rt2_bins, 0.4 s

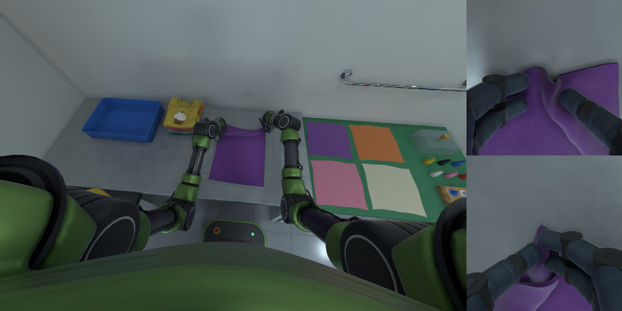R 682 -122 54, 37 9 -92, -60 -74 -31, 0, tips 0 -9 145, 12 4 146, -12 6 147. L 624 119 32, 29 -3 -96, 80 -53 27, 27, tips 0 23 145, 12 -22 147, -12 -22 147. Base. Head 5 62. Camera 98 6 784, 46 4 -88, 9 -100 0

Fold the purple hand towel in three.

0 128 128 128 128 128 128 255 128 128 128 128 128 128 128 128 128 142 125 142 130 148 126 199 128 128 128 128 128 128 128 128 128 128 128 128 128 128
